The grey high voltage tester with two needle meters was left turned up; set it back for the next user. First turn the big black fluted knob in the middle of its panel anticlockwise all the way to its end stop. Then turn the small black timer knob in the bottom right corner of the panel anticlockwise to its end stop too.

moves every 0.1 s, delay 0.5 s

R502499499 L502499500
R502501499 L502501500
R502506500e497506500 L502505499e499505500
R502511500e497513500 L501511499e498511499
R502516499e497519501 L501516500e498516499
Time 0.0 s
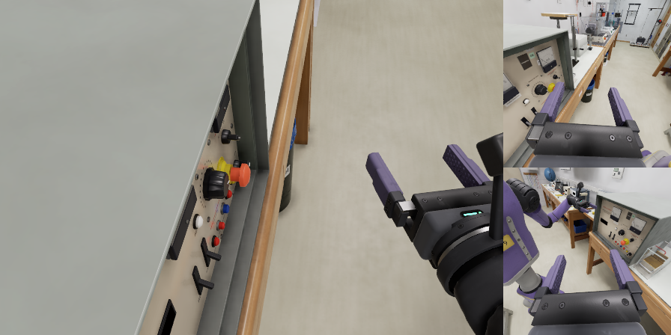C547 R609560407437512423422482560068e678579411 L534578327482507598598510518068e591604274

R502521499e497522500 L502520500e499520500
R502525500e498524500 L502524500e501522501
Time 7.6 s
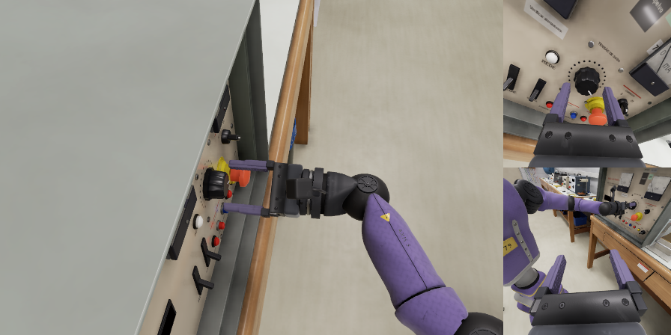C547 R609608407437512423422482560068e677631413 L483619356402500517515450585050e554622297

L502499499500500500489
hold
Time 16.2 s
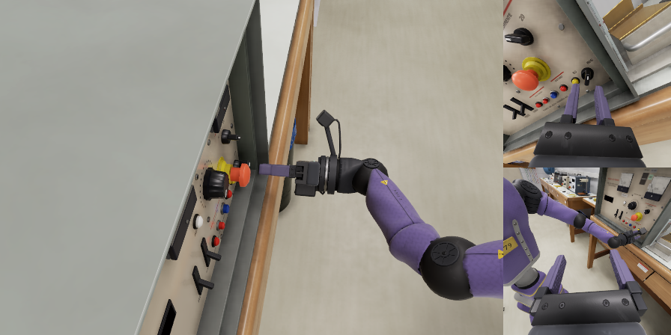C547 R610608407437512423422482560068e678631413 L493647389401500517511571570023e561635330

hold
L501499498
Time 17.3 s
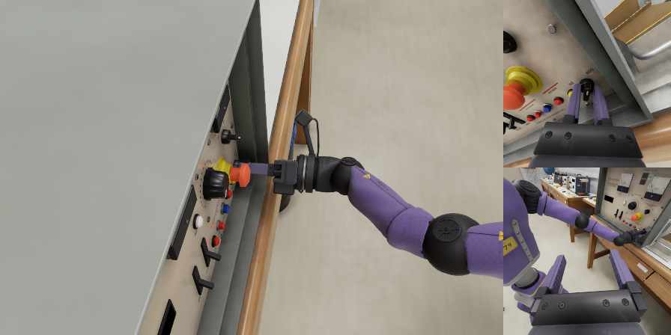C547 R610608407437512423422482560068e677631413 L486647391401500517512571570009e562632336

L501499498506500499500
L501499498516500497500
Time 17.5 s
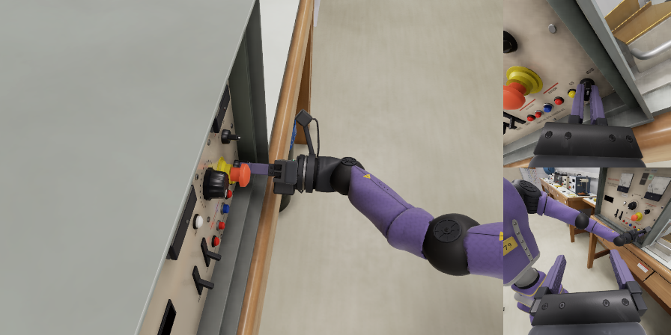C547 R610608407437512423422482560068e677631413 L486647391402500517512571570009e562632336

L501499498528500495500
L501499498539500494500
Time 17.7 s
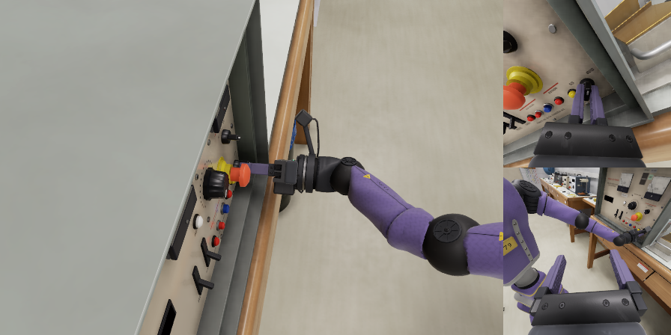C547 R610608407437512423422482560068e677631413 L486647391402500517512571570009e562632336

L501499498545500493500
L501499498547500492500
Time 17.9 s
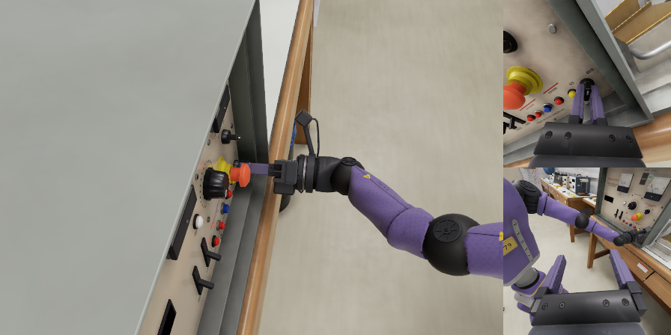C547 R610608407437512423422482560068e677631413 L486647391402500517513568572009e562633336

L501499498547500492500
L501499498546500492500
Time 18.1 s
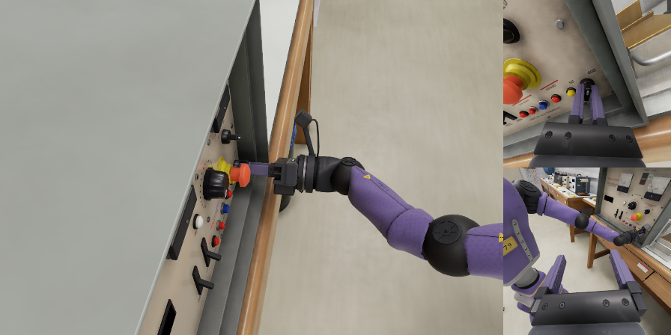C547 R610608407437512423422482560068e677631413 L486647391402500517515552584009e562633336

L501499498543500493500
L501499498536500494500
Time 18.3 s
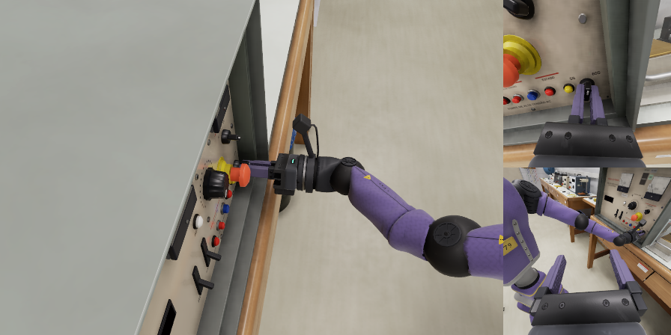C547 R610608407437512423422482560068e677631413 L486647391402500517517511598009e563634336

L501499498527500495500
L501499498519500497500
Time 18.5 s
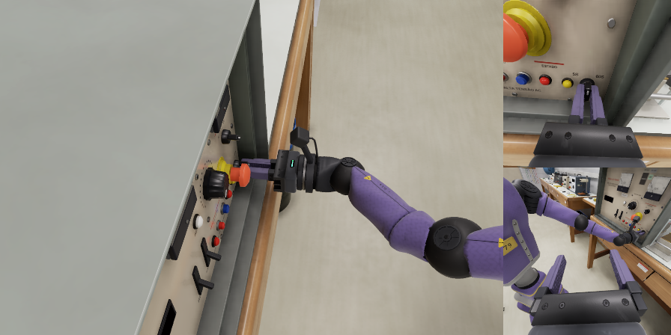C547 R610608407437512423422482560068e677631413 L486647391402500517517475595009e563635336

L501499498512500498500
hold
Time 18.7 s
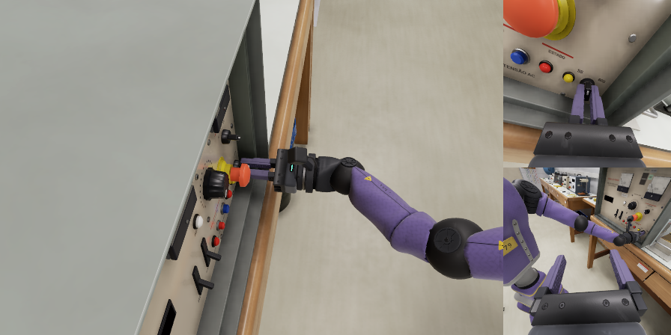C547 R610608407437512423422482560068e677631413 L486647391402500517515452586009e564636336

L501499498502500499505
hold
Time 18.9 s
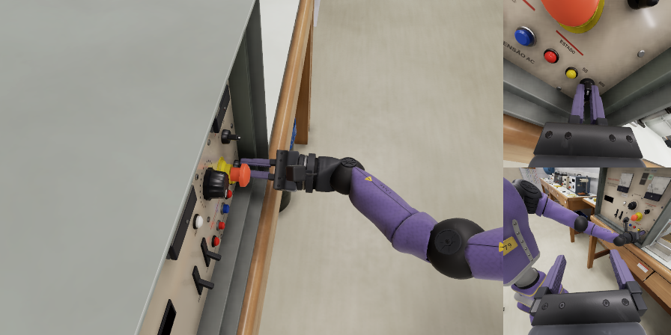C547 R610608407437512423422482560068e678631413 L486647391401500517513432572009e564636336

hold
hold
